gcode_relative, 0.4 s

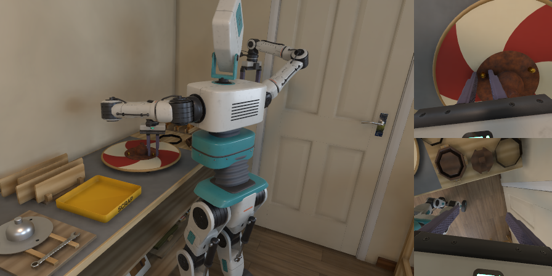R 316 -478 359, 0 0 -100, 0 -100 0, 128. L 441 118 44, 0 0 -100, 61 79 0, 30. Base. Camera -810 904 684, 68 -64 -35, -67 -74 5

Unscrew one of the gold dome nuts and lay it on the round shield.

T2 G91 G1 X0.0 Y0.0 Z0.0 A0.0 B0.0 C0.0 S0.4
